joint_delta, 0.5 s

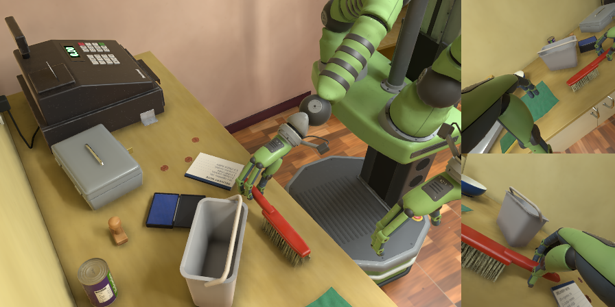R joints -79 71 -47 91 -66 12 114, 629 258 57, 36 5 -93, 92 13 36, 25, tips 15 21 147, 23 61 144, 6 61 144. L joints 39 -2 -1 108 18 35 -59, 469 579 192, 0 0 -100, -100 0 0, 118, tips 15 27 141, 23 -110 144, 6 -110 144. Torso joints 418. Camera 958 883 868, -28 -67 -69, -91 41 -2

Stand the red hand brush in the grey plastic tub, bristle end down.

R500500500501500500500480t502534497i497481492m500489495
